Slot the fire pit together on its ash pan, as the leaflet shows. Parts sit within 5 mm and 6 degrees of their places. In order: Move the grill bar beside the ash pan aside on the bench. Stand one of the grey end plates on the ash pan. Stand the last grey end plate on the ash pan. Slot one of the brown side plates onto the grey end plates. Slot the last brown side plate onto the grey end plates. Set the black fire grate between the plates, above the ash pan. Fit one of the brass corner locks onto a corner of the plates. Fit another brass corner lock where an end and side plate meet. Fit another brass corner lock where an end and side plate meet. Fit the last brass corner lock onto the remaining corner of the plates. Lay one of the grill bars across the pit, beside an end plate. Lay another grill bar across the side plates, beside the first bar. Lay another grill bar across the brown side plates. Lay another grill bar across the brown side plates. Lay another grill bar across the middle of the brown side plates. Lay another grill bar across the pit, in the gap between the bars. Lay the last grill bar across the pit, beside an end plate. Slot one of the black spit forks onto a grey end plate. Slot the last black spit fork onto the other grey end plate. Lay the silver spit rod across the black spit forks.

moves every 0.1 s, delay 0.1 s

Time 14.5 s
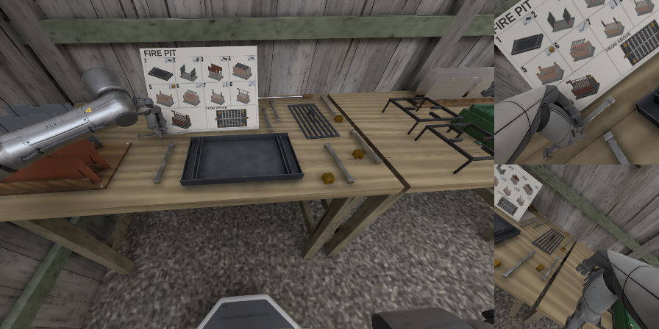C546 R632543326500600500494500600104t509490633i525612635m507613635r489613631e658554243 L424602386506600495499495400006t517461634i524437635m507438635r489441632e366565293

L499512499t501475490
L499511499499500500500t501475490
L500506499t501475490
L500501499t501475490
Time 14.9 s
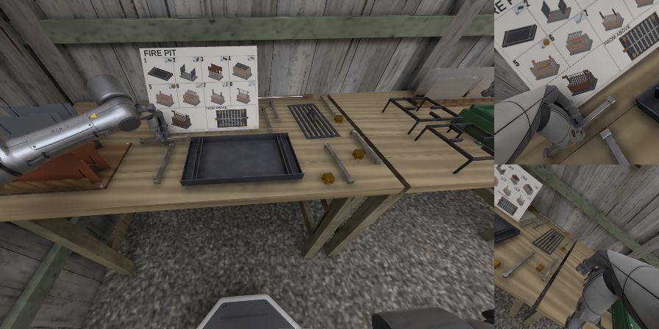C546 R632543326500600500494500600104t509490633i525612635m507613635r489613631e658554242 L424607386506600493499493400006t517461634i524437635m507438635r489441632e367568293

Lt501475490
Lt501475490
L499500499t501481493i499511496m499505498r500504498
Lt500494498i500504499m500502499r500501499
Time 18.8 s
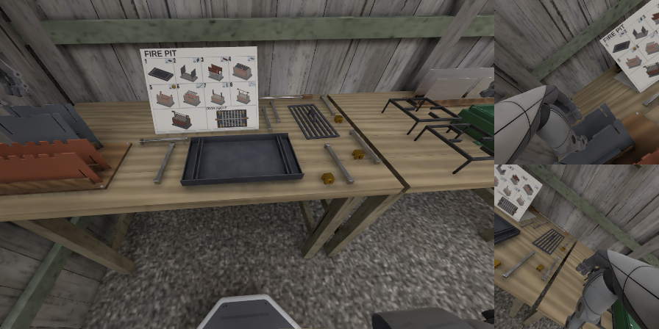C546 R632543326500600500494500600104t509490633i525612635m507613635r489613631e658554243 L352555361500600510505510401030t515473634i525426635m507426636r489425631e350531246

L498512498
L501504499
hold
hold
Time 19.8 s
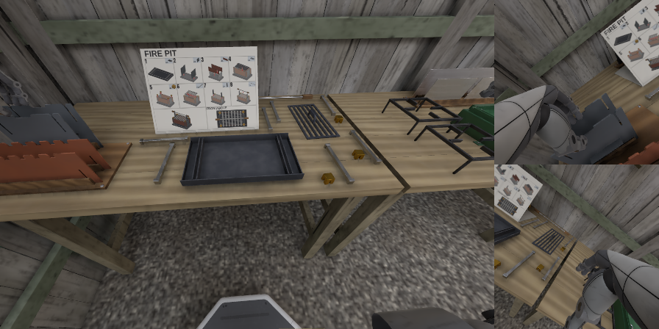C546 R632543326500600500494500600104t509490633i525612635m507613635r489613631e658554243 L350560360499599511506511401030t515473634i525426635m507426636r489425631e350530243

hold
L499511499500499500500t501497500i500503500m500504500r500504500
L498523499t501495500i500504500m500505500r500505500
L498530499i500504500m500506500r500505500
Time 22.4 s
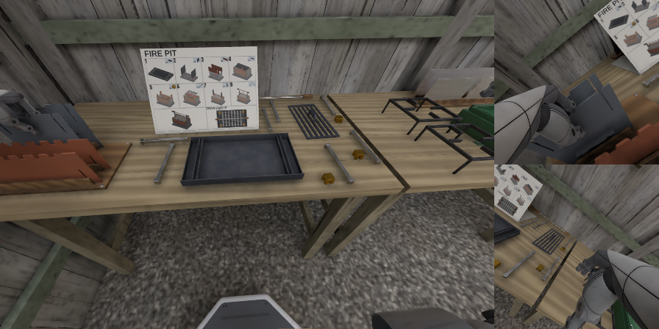C546 R632543326500600500494500600104t509490633i525612635m507613635r489613631e658554243 L350578360499599510507510401000t517458634i526445634m507445635r489444632e350532241

Lt503471487
Lr500494500
Lr501494500
Lr501494500
Li495514493r500494499
Lr500493500
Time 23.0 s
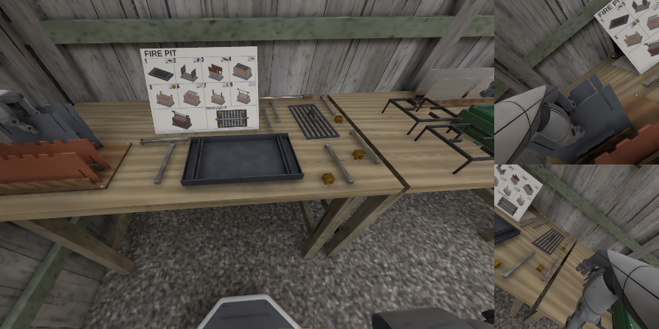C546 R632543326500600500494500600104t509490633i525612635m507613635r489613631e658554243 L350578360499599510507511401000t517458634i526444635m507444635r490438631e350532241

Lr499492501
L500498498t505473488r500490502
hold
hold
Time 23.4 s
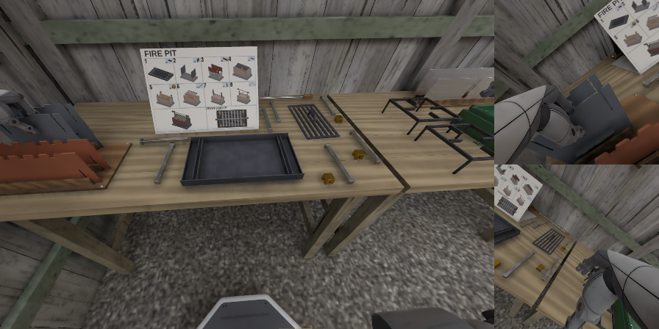C546 R632543326500600500494500600104t509490633i525612635m507613635r489613631e658554243 L350578360499599511507511401000t517457634i523444634m507444635r489427632e350532241

hold
L500487499
L500477499
L501471499
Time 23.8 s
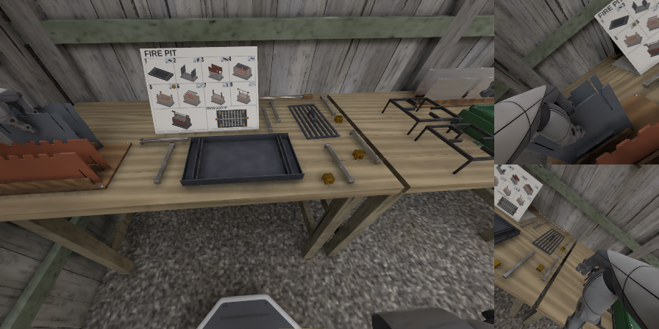C546 R632543326500600500494500600104t509490633i525612635m507613635r489613631e658554243 L350576360499599510507510401000t517458634i523444634m507444636r489425633e350532241

L501471498
L501479498
hold
hold
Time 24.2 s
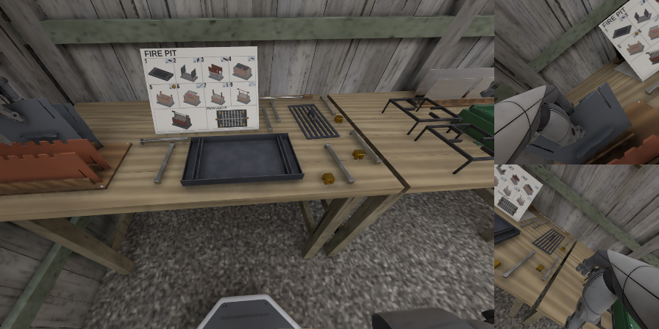C546 R632543326500600500494500600104t509490633i525612635m507613635r489613631e658554243 L350568360499599510507510401000t517458634i523444635m507444635r489425633e350530242

hold
L501485498
L501472498
L501458498e501498509
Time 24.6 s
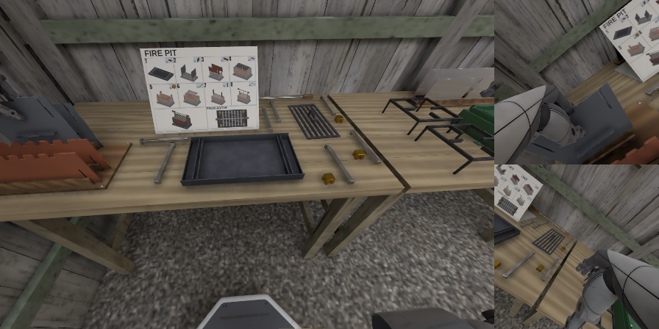C546 R633543326500600500494500600104t509490633i525612635m507613635r489613631e658554242 L350565360499599511507511401000t517458634i523444635m507444635r489425633e351530242

L502450499e501500514
L502444499e501503520
L503444499e502503525
L511445499500502500500e504501527
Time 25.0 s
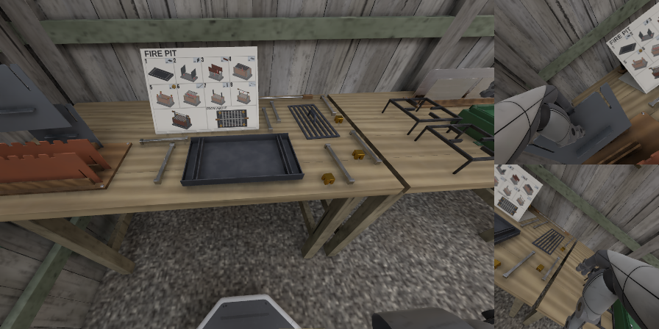C546 R632543326500600500494500600104t509490633i525612635m507613635r489613631e658554243 L350545360499599511507511401000t517457634i523444635m507444635r489425633e351530246

L523450498500506500500
L537465498500509500500
L548481499500512500500
L554494499500514500500
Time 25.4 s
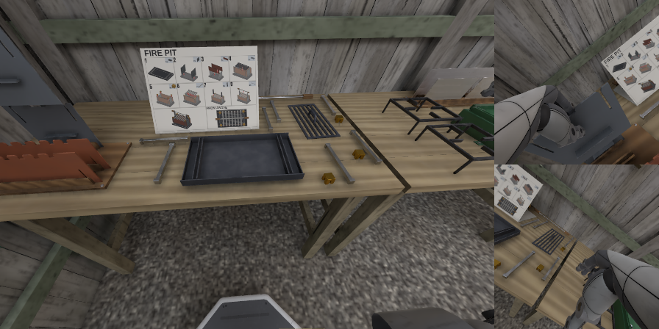C546 R632543326500600500494500600104t509490633i525612635m507613635r489613631e658554243 L361528360500599511497511401000t517457634i523444635m507444635r489425633e353529256

L555502499500514500500
L555506499500514500500
L555506499500514500500
L555505499500514499500
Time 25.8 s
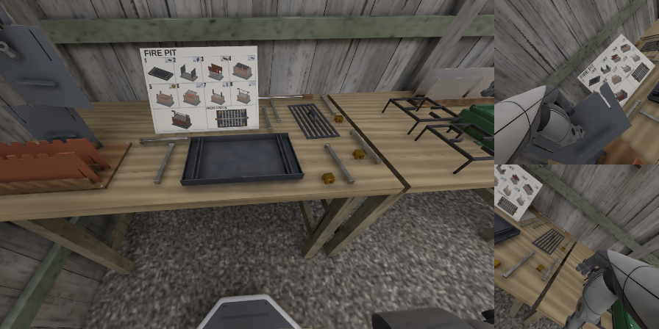C546 R632543326500600500494500600104t509490633i525612635m507613635r489613631e658554243 L384530360502599510477510403000t517457634i523444635m507444635r489425633e353530260

L555505499500514499500e505504520
L555505499500514499500
L554505498500514499500
L554505498500514499500
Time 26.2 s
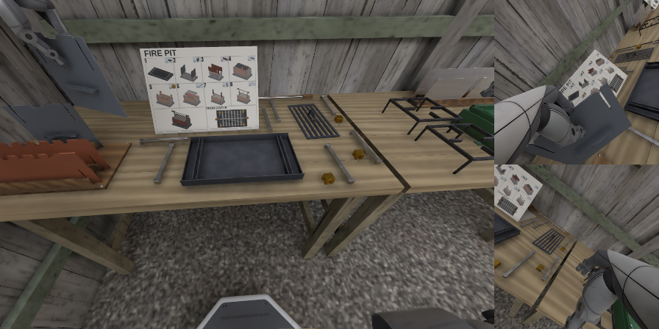C546 R632543326500600500494500600104t509490633i525612635m507613635r489613631e658554243 L408533360504599510458510410000t517457634i523444635m507444635r489425633e355533268

L554505499500514499500
L554505499500514500500
L554504499500514500500
L554505499500514499500
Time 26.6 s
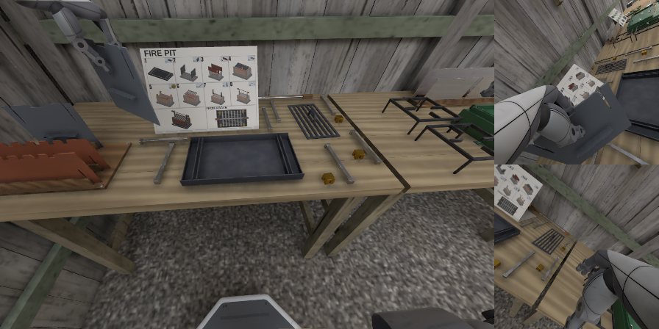C546 R632543326500600500494500600104t509490633i525612635m507613635r489613631e658554242 L431537360505600508440510421000t517457634i523444635m507444635r489425633e360536281

L554505499500514499500
L553504499500514499500e522506533
L553504499500514499500e525504533
L553504499501514499500e528504533
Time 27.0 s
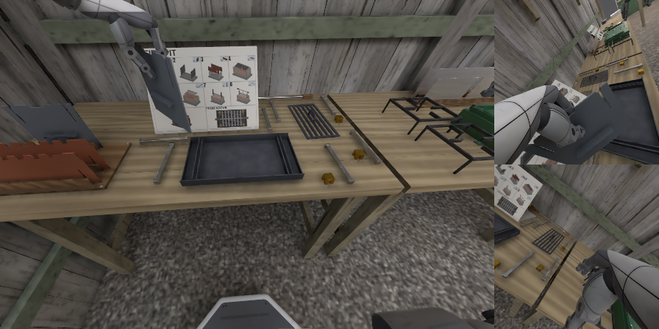C546 R632543326500600500494500600104t509490633i525612635m507613635r489613631e658554242 L454540360507600507425510435000t517457634i523444635m507444635r489425633e369539295

L553505499501514500500e531504533
L553504499500514500500
L552504499500513499500
L552504498500513499500
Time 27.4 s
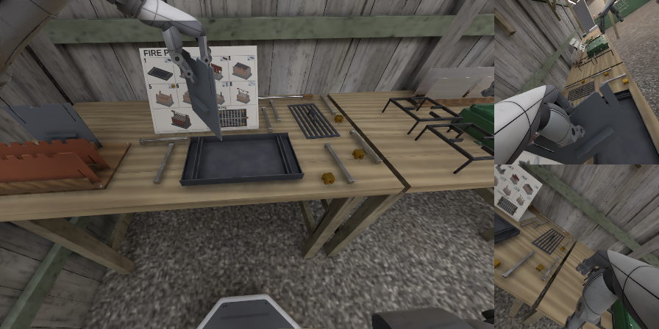C546 R632543326500600500494500600104t509490633i525612635m507613635r489613631e658554242 L478543360508600505413510452000t517457634i523444635m507444635r489425633e382540309

L552504498501514499500
L553504499501514499500
L553505499500514499500
L553505499500514499500
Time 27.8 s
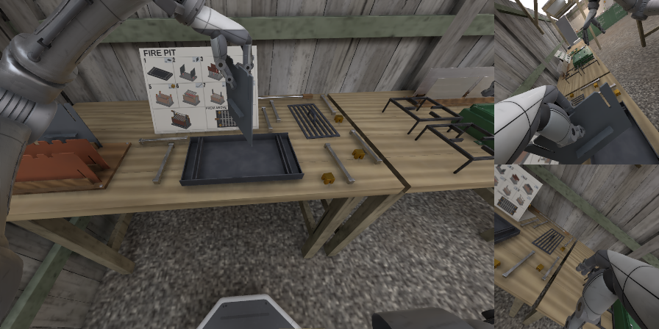C546 R632543326500600500494500600104t509490633i525612635m507613635r489613631e658554242 L501546360509599504405510471000t517457634i523444635m507444635r489425633e399541321

L551505499501513499500
L550509499501513499500
L546517498501512500500
L535526498501509500500
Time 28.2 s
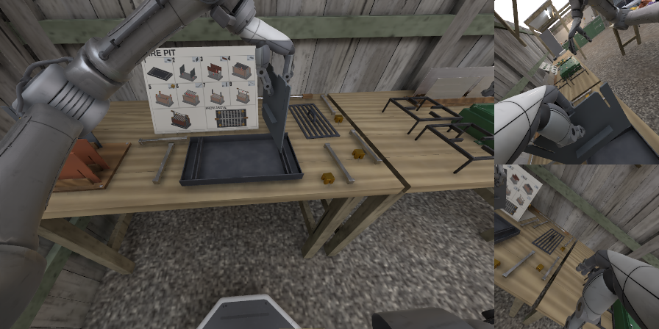C546 R632543326500600500494500600104t509490633i525612635m507613635r489613631e657554242 L523551360510599501401510491000t517457634i523444635m507444635r489425633e418543329

Re500498500 L522532499500506499500e517520504
L510530499e506521503
L502522499e500516500
L499510498e500507500
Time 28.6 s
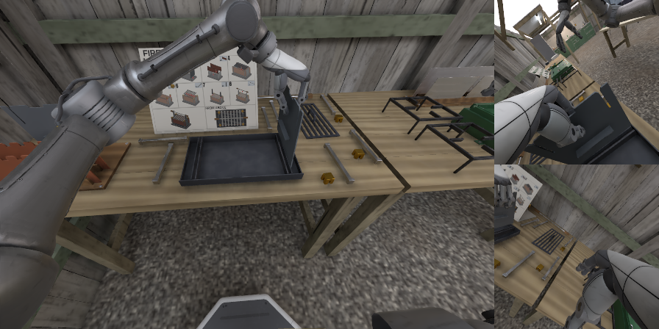C546 R632543326500600500494500600104t509490633i525612635m507613635r489613631e657554242 L532565359510599501401510498000t517457634i523444635m507444635r489425633e427551331

Le500501500
hold
L498496499
hold
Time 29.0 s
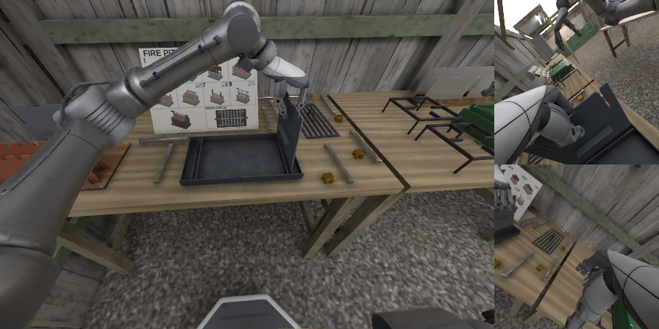C546 R632543326500600500494500600104t509490633i525612635m507613635r489613631e657554242 L532567359510599501401510498000t517457634i523444635m507444635r489425633e426553331

hold
L498496498
L497496498
hold
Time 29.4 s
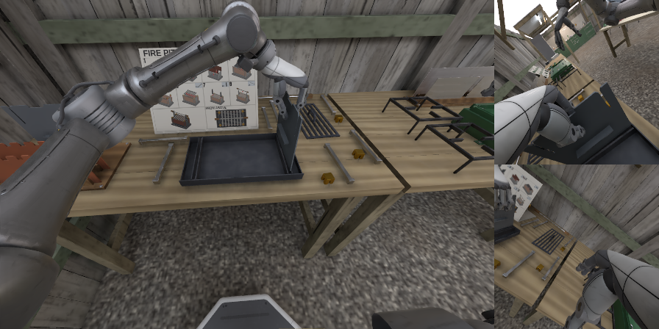C546 R632543326500600500494500600104t509490633i525612635m507613635r489613631e657554242 L532567359510599501401510498000t517457634i523444635m507444635r489425633e426553331

hold
hold
L501502499500501500500
L502507500500502500500
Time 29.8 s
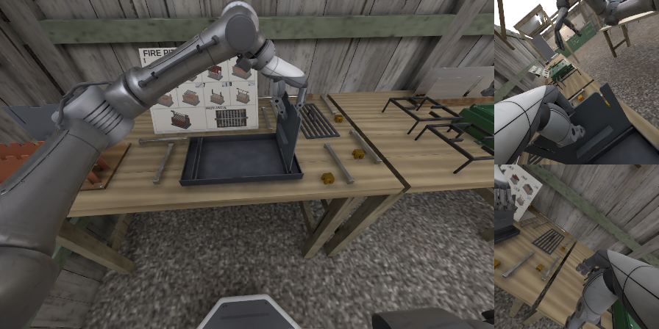C546 R632543326500600500494500600104t509490633i525612635m507613635r489613631e657554242 L532567359511599501401511498000t517457634i523444635m507444635r489425633e426553331

L501509500
L499507499
L498503498
hold
